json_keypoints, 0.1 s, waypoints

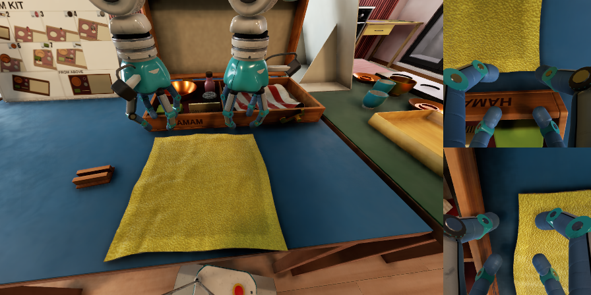R 456 7 57, 0 0 -100, -83 56 0, 50, tips 0 -32 123, 32 0 123, 0 32 123, -31 0 123. L 422 189 58, 0 0 -100, -83 56 0, 50, tips 0 32 123, 32 0 123, 0 -32 123, -32 0 123. Base. Head 8 45. Camera 158 11 253, 70 10 -71, 14 -99 0
{"right": {"points": [456.2, 6.6, 177.3, 485.5, -12.8, 57.3, 427.2, 26.2, 57.3], "thumb": [0.0, -31.7, 123.2], "index": [31.6, 0.0, 123.4], "middle": [0.0, 31.8, 123.2], "ring": [-31.5, 0.0, 123.1]}, "left": {"points": [421.7, 188.8, 178.1, 392.4, 208.6, 58.1, 450.7, 169.3, 58.0], "thumb": [0.0, 31.7, 122.9], "index": [32.0, 0.0, 123.3], "middle": [0.0, -32.0, 123.1], "ring": [-32.3, 0.0, 123.2]}, "base": [0.0, 0.0, 0.000], "head": [0.140, 0.784]}

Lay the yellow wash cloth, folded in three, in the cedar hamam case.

{"right": {"points": [439.9, 5.0, 149.7, 469.1, -14.3, 29.7, 411.0, 24.5, 29.7], "thumb": [0.0, -32.1, 123.0], "index": [31.8, 0.0, 123.6], "middle": [0.0, 31.6, 123.5], "ring": [-31.8, 0.0, 123.2]}, "left": {"points": [406.1, 179.5, 150.8, 376.5, 199.6, 30.8, 435.5, 159.8, 30.7], "thumb": [0.0, 32.2, 122.8], "index": [31.8, 0.0, 123.5], "middle": [0.0, -32.7, 123.0], "ring": [-32.6, 0.0, 122.8]}, "head": [0.137, 0.784]}
